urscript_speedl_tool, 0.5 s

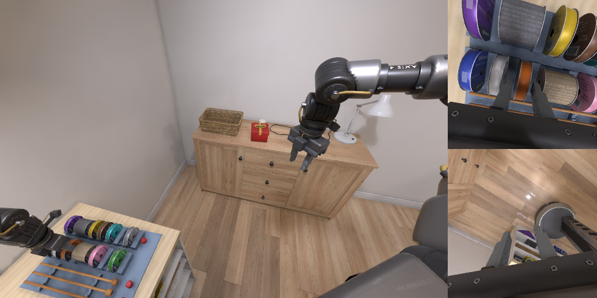R 261 409 425, 0 100 0, 50 0 -87, 40. L -626 734 271, 3 99 14, 98 0 -18, 32. Base. Head -19 39. Camera 810, 0 63 77, 100 0 0

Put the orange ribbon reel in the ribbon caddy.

speedl(in_tool([0.000, 0.000, 0.000, 0.00, 0.00, 0.00]), a=5) # right
rq_move(162) # right
speedl(in_tool([0.001, 0.000, 0.003, 0.00, 0.00, 0.00]), a=5) # left
rq_move(233) # left
set_base([0.000, 0.000, 0.000])
set_head([0.00, 0.00])
